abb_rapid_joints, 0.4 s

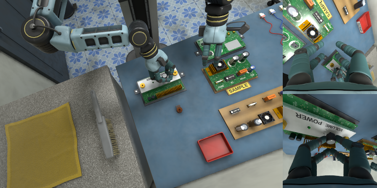R joints 81 28 -96 112 -126 63 149, 463 30 63, 40 32 -86, -57 82 4, 15, tips 18 -13 129, 19 18 131, -19 5 127, -19 -4 127. L joints 69 62 -71 130 -120 84 36, 463 197 126, 44 -3 -90, 78 -48 39, 28, tips 19 22 131, 19 -22 131, -19 -22 131, -19 22 131. Torso joints 712. Base. Camera 731 -40 660, -35 -7 -93, 19 97 -14
T_ROB_R: MoveAbsJ [80.5,27.6,-96.4,111.6,-126.4,63.4,148.6], vmax, fine, tool0;
T_ROB_R: g_MoveTo 14.6;
T_ROB_R: Set_thumb [17.7,-12.7,128.8];
T_ROB_R: Set_index [18.6,18.1,130.5];
T_ROB_R: Set_middle [-18.6,5.3,126.9];
T_ROB_R: Set_ring [-18.6,-3.9,126.6];
T_ROB_L: MoveAbsJ [68.7,62.3,-70.6,129.9,-120.1,84.0,36.2], vmax, fine, tool0;
T_ROB_L: g_MoveTo 28.3;
T_ROB_L: Set_thumb [18.8,22.1,130.9];
T_ROB_L: Set_index [18.6,-22.4,131.3];
T_ROB_L: Set_middle [-18.6,-22.1,130.8];
T_ROB_L: Set_ring [-18.6,21.8,130.7];
Set_torso [711.8];
Set_base [0.0,0.0,0.0];

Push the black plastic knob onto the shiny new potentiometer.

T_ROB_R: MoveAbsJ [80.6,27.6,-96.2,112.1,-126.6,63.8,148.9], vmax, fine, tool0;
T_ROB_R: g_MoveTo 0.1;
T_ROB_R: Set_thumb [19.1,17.9,110.1];
T_ROB_R: Set_index [18.6,-28.9,94.5];
T_ROB_R: Set_middle [-18.6,-28.7,97.9];
T_ROB_R: Set_ring [-18.6,29.1,97.6];
T_ROB_L: MoveAbsJ [68.8,62.4,-70.6,130.1,-120.1,84.1,36.3], vmax, fine, tool0;
T_ROB_L: g_MoveTo 28.6;
T_ROB_L: Set_thumb [19.3,22.3,130.8];
T_ROB_L: Set_index [18.6,-22.3,131.3];
T_ROB_L: Set_middle [-18.6,-21.7,130.9];
T_ROB_L: Set_ring [-18.6,21.5,130.8];
Set_base [-0.1,-0.1,0.0];
